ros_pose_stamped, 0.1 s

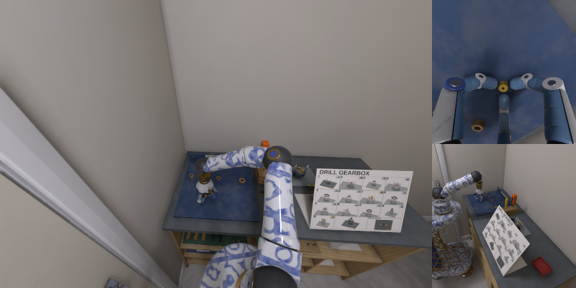R 498 136 12, 0 0 -100, 8 100 0, 25, tips 0 -21 133, 17 10 132, -18 11 132. Base. Camera 26 140 753, 78 -11 -61, -13 -99 0
pose: {position: {x: 0.4976, y: 0.1357, z: 0.0121}, orientation: {x: 0.039, y: 0.999, z: 0.000, w: 0.001}}
gripper: {position: 0.0250}
thumb: {thumb_x: 0.0000, thumb_y: -0.0209, thumb_z: 0.1330}
index: {index_x: 0.0175, index_y: 0.0096, index_z: 0.1321}
middle: {middle_x: -0.0177, middle_y: 0.0105, middle_z: 0.1322}
base: {forward: 0.0000, left: 0.0000, turn_left: 0.000}

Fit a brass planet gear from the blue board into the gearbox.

pose: {position: {x: 0.4977, y: 0.1357, z: 0.0073}, orientation: {x: 0.039, y: 0.999, z: 0.000, w: 0.002}}
gripper: {position: 0.0246}
thumb: {thumb_x: 0.0000, thumb_y: -0.0208, thumb_z: 0.1330}
index: {index_x: 0.0177, index_y: 0.0098, index_z: 0.1323}
middle: {middle_x: -0.0172, middle_y: 0.0102, middle_z: 0.1320}
base: {forward: 0.0000, left: 0.0002, turn_left: 0.000}
